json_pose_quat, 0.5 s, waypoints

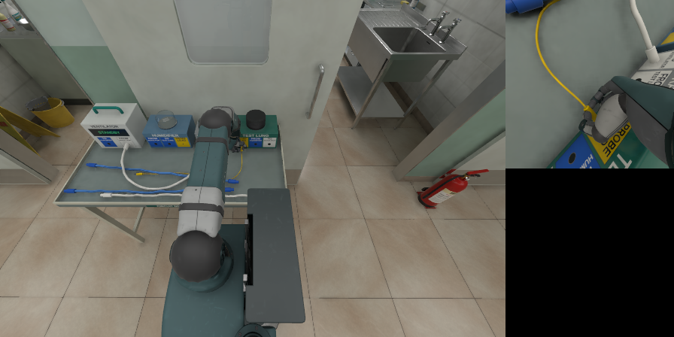R -1 -643 33, -61 -22 -77, 79 -5 -61, 2, tips 18 35 107, 19 57 108, 6 45 63. Base. Head -90 54. Camera -60 100 885, 0 -58 -81, -100 0 0
{"arm": {"position": [-0.001, -0.643, 0.033], "rotation": [0.149, -0.655, -0.674, 0.308], "gripper": 0.002, "thumb": [0.018, 0.035, 0.107], "index": [0.019, 0.057, 0.108], "middle": [0.006, 0.045, 0.063]}, "base": [0.000, 0.000, 0.000], "head": [-1.570, 0.949]}

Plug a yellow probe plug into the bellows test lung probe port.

{"arm": {"position": [-0.001, -0.652, 0.033], "rotation": [0.150, -0.656, -0.672, 0.309], "gripper": 0.000, "thumb": [0.019, 0.040, 0.105], "index": [0.019, 0.052, 0.105]}, "head": [-1.567, 0.949]}
